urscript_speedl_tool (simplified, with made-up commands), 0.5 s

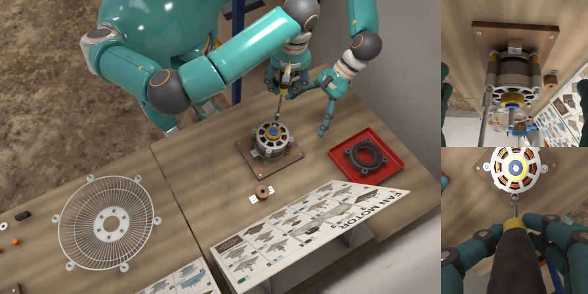R 146 676 531, 1 100 1, -98 1 20, 15, tips 0 -17 145, 12 15 146, -12 16 146. L 227 796 531, -50 82 -28, 49 -1 -87, 126, tips 0 75 146, 12 -74 147, -12 -74 147. Base. Camera 930, -2 88 47, 100 3 0

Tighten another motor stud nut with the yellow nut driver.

right: speedl(in_tool([-0.001, 0.000, 0.013, 0.00, 0.00, 0.00]), a=5)
right: rq_move(254)
right: set_thumb([0.000, 0.000, 0.000])
right: set_index([0.000, 0.000, 0.000])
right: set_middle([0.000, 0.000, 0.000])
left: speedl(in_tool([0.000, 0.000, 0.000, 0.00, 0.00, 0.00]), a=5)
left: rq_move(0)
left: set_thumb([0.000, 0.000, 0.000])
left: set_index([0.000, 0.000, 0.000])
left: set_middle([0.000, 0.000, 0.000])
set_base([0.000, 0.000, 0.000])
